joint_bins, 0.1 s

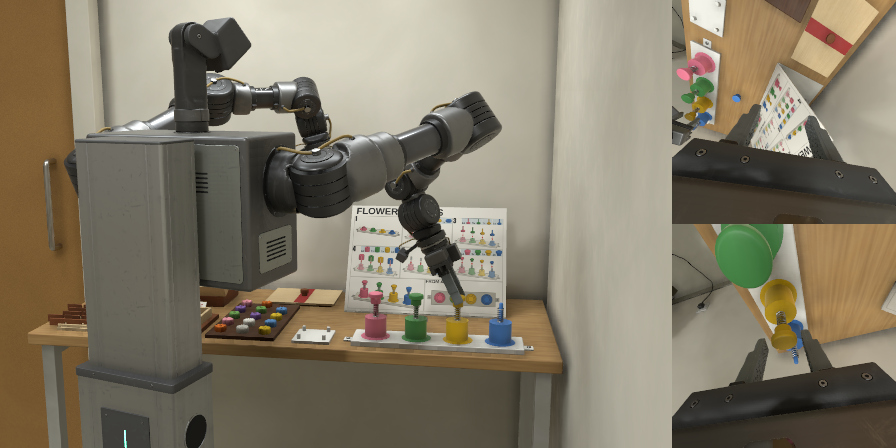R joints 110 31 -134 111 -76 -7 -117, 501 -388 119, 10 -43 -90, 98 21 1, 47. L joints 114 -4 -114 53 -68 36 91, 657 3 302, 11 -22 -97, 88 47 0, 63. Torso joints 733. Base. Camera -1122 -854 574, 89 42 -17, 43 -90 -1

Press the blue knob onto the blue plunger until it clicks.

128 128 128 128 128 128 128 109 128 128 128 128 128 128 128 146 128 128 128 128
